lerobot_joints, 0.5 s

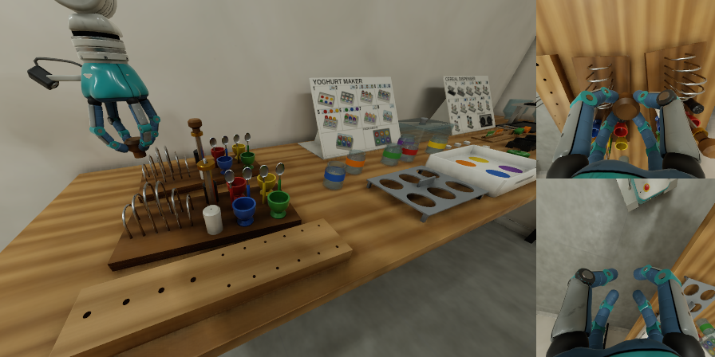R joints 88 80 -87 123 97 -76 38, 387 -309 191, 1 -1 -100, 94 35 1, 34, tips 0 -23 123, 24 0 123, 0 24 123, -23 0 123. L joints 84 94 -92 124 -85 71 130, 361 397 169, 0 1 -100, 9 100 1, 30, tips 0 23 122, 22 0 122, 0 -20 122, -22 0 122. Torso joints 446. Base. Head 24 30. Camera 159 37 284, 79 35 -50, 41 -91 0
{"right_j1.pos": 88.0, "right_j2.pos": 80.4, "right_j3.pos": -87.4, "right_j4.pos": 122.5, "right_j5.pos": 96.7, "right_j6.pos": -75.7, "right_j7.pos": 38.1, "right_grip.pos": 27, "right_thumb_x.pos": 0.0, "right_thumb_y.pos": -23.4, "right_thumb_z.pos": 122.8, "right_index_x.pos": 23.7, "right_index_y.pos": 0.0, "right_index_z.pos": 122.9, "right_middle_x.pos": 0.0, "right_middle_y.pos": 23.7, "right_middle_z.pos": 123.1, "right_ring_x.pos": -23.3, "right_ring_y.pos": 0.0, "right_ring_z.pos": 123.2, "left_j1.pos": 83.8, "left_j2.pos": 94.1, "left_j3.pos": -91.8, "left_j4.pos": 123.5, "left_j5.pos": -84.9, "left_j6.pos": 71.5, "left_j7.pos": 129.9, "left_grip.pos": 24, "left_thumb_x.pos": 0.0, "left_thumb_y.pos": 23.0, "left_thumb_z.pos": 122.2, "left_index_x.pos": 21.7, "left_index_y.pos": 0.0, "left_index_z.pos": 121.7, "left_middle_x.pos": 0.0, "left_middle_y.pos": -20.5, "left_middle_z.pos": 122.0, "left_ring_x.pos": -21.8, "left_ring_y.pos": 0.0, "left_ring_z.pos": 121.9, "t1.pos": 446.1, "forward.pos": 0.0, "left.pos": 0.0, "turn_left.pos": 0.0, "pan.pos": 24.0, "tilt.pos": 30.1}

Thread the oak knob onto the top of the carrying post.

{"right_j1.pos": 88.0, "right_j2.pos": 80.4, "right_j3.pos": -87.4, "right_j4.pos": 122.6, "right_j5.pos": 96.8, "right_j6.pos": -75.7, "right_j7.pos": 38.1, "right_grip.pos": 27, "right_thumb_x.pos": 0.0, "right_thumb_y.pos": -22.7, "right_thumb_z.pos": 122.1, "right_index_x.pos": 23.3, "right_index_y.pos": 0.0, "right_index_z.pos": 122.5, "right_middle_x.pos": 0.0, "right_middle_y.pos": 23.1, "right_middle_z.pos": 123.4, "right_ring_x.pos": -23.6, "right_ring_y.pos": 0.0, "right_ring_z.pos": 123.3, "left_j1.pos": 90.6, "left_j2.pos": 77.4, "left_j3.pos": -87.5, "left_j4.pos": 122.4, "left_j5.pos": -81.5, "left_j6.pos": 77.2, "left_j7.pos": 152.0, "left_grip.pos": 12, "left_thumb_x.pos": 0.0, "left_thumb_y.pos": 12.0, "left_thumb_z.pos": 117.8, "left_index_x.pos": 4.8, "left_index_y.pos": 0.0, "left_index_z.pos": 113.8, "left_middle_x.pos": 0.0, "left_middle_y.pos": -3.2, "left_middle_z.pos": 113.6, "left_ring_x.pos": -4.4, "left_ring_y.pos": 0.0, "left_ring_z.pos": 113.9, "t1.pos": 445.9, "forward.pos": 0.0, "left.pos": 0.0, "turn_left.pos": 0.0, "pan.pos": 23.9, "tilt.pos": 30.1}
